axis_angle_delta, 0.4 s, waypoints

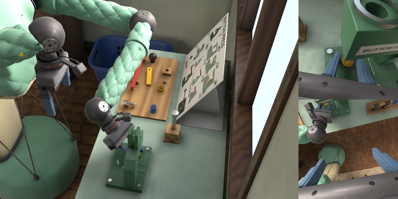R 504 -465 371, 0 0 -100, 0 -100 0, 110. L 708 -378 39, 72 -26 -64, -34 -94 0, 38. Base. Camera 870 -1140 1122, -11 69 -72, 98 19 3

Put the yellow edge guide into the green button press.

right position: 0.0 0.0 0.0
left position: -1.6 2.3 1.6; rotation: 0.32 0.27 -0.91 2.7
base: 0.0 0.0 0.0
